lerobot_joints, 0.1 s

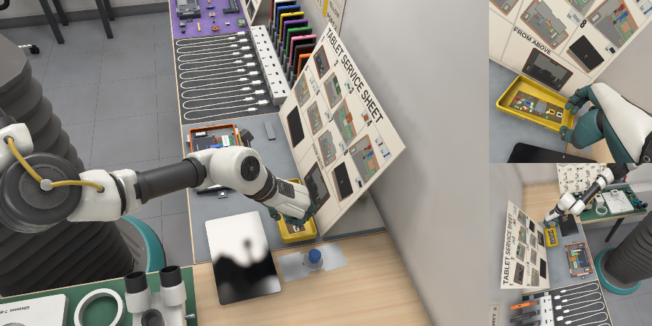R joints -16 49 79 18 -41 59, 333 -622 825, 1 0 -100, 68 -73 0, 30, tips 15 25 124, 24 72 125, 6 70 124, -10 40 66, -21 39 59. Torso joints 449. Base. Camera -60 -851 1541, 48 43 -77, 65 -76 -2
{"j1.pos": -15.8, "j2.pos": 49.3, "j3.pos": 78.7, "j4.pos": 18.3, "j5.pos": -41.1, "j6.pos": 58.6, "grip.pos": 32, "thumb_x.pos": 15.4, "thumb_y.pos": 25.4, "thumb_z.pos": 123.6, "index_x.pos": 23.6, "index_y.pos": 71.6, "index_z.pos": 125.2, "middle_x.pos": 6.4, "middle_y.pos": 70.0, "middle_z.pos": 124.4, "ring_x.pos": -10.0, "ring_y.pos": 40.1, "ring_z.pos": 65.7, "little_x.pos": -21.3, "little_y.pos": 39.1, "little_z.pos": 59.0, "t1.pos": 448.6, "forward.pos": 0.0, "left.pos": 0.0, "turn_left.pos": 0.0}

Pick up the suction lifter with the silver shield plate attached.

{"j1.pos": -12.2, "j2.pos": 51.0, "j3.pos": 68.9, "j4.pos": 25.5, "j5.pos": -36.0, "j6.pos": 51.3, "grip.pos": 29, "thumb_x.pos": 15.4, "thumb_y.pos": 22.4, "thumb_z.pos": 124.6, "index_x.pos": 23.6, "index_y.pos": 71.6, "index_z.pos": 126.1, "middle_x.pos": 6.4, "middle_y.pos": 72.0, "middle_z.pos": 125.4, "ring_x.pos": -10.0, "ring_y.pos": 40.1, "ring_z.pos": 66.7, "little_x.pos": -20.8, "little_y.pos": 39.1, "little_z.pos": 59.2, "t1.pos": 448.6, "forward.pos": 0.0, "left.pos": 0.0, "turn_left.pos": 0.0}
